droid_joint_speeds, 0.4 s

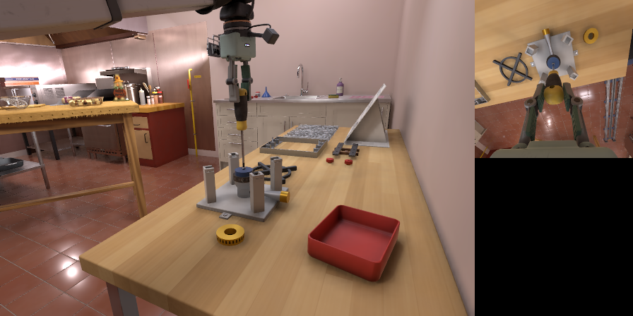R joints 16 102 185 179 0 -102 -92, 822 -227 278, 0 0 -100, -97 24 0, 32. Torso joints 638. Base. Camera 239 -508 311, 85 44 -28, 44 -90 -4

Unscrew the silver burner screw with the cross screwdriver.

[0.00, 0.00, 0.001, 0.001, 0.00, 0.01, -2.12, 1.00, 0.000, 0.000, 0.000, 0.000]
